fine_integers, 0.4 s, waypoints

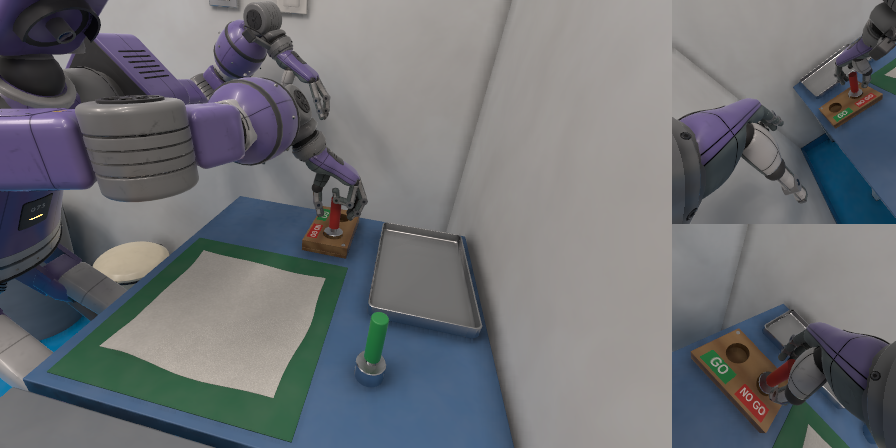R 538 214 82, 0 0 -100, 95 30 0, 46, tips 14 16 125, 24 78 126, 6 77 126, -10 41 63. L 376 444 223, 0 0 -100, -100 0 0, 96, tips 15 12 123, 21 -106 124, 4 -106 125, -13 -107 122. Base. Camera 661 -401 397, -17 86 -48, 97 24 9
53820,21410,8201,18512,25352,11,4636,1446,1593,12468,2415,7754,12552,589,7704,12576,-997,4085,6323,37620,44355,22310,22215,-22214,7,9600,1501,1198,12308,2111,-10566,12423,398,-10620,12530,-1255,-10690,12154,0,0,0

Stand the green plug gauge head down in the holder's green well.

53816,21409,9393,18511,25354,7,4730,1459,1521,12468,2412,7800,12548,586,7745,12572,-997,3985,6623,37618,44348,22312,22212,-22214,10,9600,1501,1198,12309,2111,-10566,12423,398,-10620,12530,-1255,-10690,12154,-10,-10,0
